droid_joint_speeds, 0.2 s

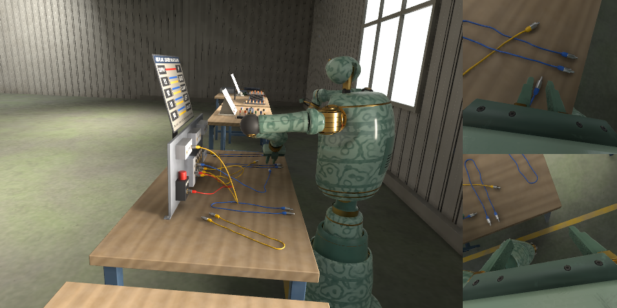R joints 8 99 5 138 111 -78 50, 387 -324 1068, 38 15 -91, 38 -93 1, 110. L joints 92 35 -112 127 55 -60 78, 414 31 921, 38 -45 -80, -76 -65 0, 25. Torso joints 333. Base. Camera -351 1580 1429, 53 -81 -27, -83 -56 4

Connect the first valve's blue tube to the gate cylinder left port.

[-0.02, 0.01, 0.02, 0.00, 0.00, 0.01, 0.00, 0.00, -0.01, 0.03, -0.08, -0.11, -0.03, 0.34, -0.44, 0.77, 0.000, 0.000, 0.000, 0.00]
